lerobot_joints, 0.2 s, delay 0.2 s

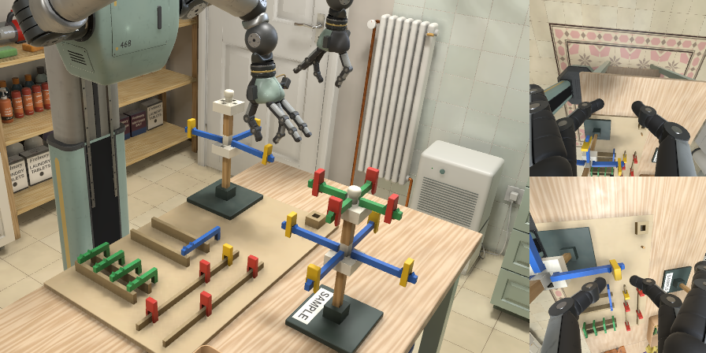R joints 121 -2 -116 97 -64 17 -172, 509 50 240, 18 -5 -98, 98 1 18, 34, tips 0 -26 145, 23 102 129, 0 25 147, -23 102 129. L joints 138 60 -134 107 -84 22 -51, 478 404 296, -1 -1 -100, 100 0 -1, 40, tips 0 30 145, 23 -101 130, 0 -28 147, -23 -100 131. Torso joints 824. Base. Camera 1214 -1026 795, -49 74 -46, 82 57 6
{"right_j1.pos": 120.8, "right_j2.pos": -2.4, "right_j3.pos": -116.2, "right_j4.pos": 97.2, "right_j5.pos": -63.8, "right_j6.pos": 17.1, "right_j7.pos": -171.9, "right_grip.pos": 27, "right_thumb_x.pos": 0.0, "right_thumb_y.pos": -26.3, "right_thumb_z.pos": 144.9, "right_index_x.pos": 23.0, "right_index_y.pos": 102.1, "right_index_z.pos": 129.4, "right_middle_x.pos": 0.0, "right_middle_y.pos": 25.1, "right_middle_z.pos": 146.5, "right_ring_x.pos": -23.0, "right_ring_y.pos": 102.2, "right_ring_z.pos": 129.1, "left_j1.pos": 138.4, "left_j2.pos": 60.0, "left_j3.pos": -133.6, "left_j4.pos": 106.6, "left_j5.pos": -83.9, "left_j6.pos": 21.5, "left_j7.pos": -51.0, "left_grip.pos": 32, "left_thumb_x.pos": 0.0, "left_thumb_y.pos": 29.8, "left_thumb_z.pos": 144.7, "left_index_x.pos": 23.0, "left_index_y.pos": -101.5, "left_index_z.pos": 130.3, "left_middle_x.pos": 0.0, "left_middle_y.pos": -27.8, "left_middle_z.pos": 146.6, "left_ring_x.pos": -23.0, "left_ring_y.pos": -100.2, "left_ring_z.pos": 131.4, "t1.pos": 824.4, "forward.pos": 0.0, "left.pos": 0.0, "turn_left.pos": 0.0}

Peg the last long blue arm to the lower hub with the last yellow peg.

{"right_j1.pos": 118.3, "right_j2.pos": 6.0, "right_j3.pos": -117.2, "right_j4.pos": 98.8, "right_j5.pos": -66.6, "right_j6.pos": 16.3, "right_j7.pos": -158.0, "right_grip.pos": 27, "right_thumb_x.pos": 0.0, "right_thumb_y.pos": -27.0, "right_thumb_z.pos": 144.5, "right_index_x.pos": 23.0, "right_index_y.pos": 102.0, "right_index_z.pos": 129.4, "right_middle_x.pos": 0.0, "right_middle_y.pos": 25.2, "right_middle_z.pos": 146.5, "right_ring_x.pos": -23.0, "right_ring_y.pos": 101.6, "right_ring_z.pos": 129.8, "left_j1.pos": 138.3, "left_j2.pos": 59.8, "left_j3.pos": -133.6, "left_j4.pos": 106.5, "left_j5.pos": -83.9, "left_j6.pos": 21.6, "left_j7.pos": -50.9, "left_grip.pos": 32, "left_thumb_x.pos": 0.0, "left_thumb_y.pos": 29.3, "left_thumb_z.pos": 144.6, "left_index_x.pos": 23.0, "left_index_y.pos": -103.0, "left_index_z.pos": 129.6, "left_middle_x.pos": 0.0, "left_middle_y.pos": -28.2, "left_middle_z.pos": 146.6, "left_ring_x.pos": -23.0, "left_ring_y.pos": -103.5, "left_ring_z.pos": 128.1, "t1.pos": 824.4, "forward.pos": -0.1, "left.pos": 0.0, "turn_left.pos": 0.0}
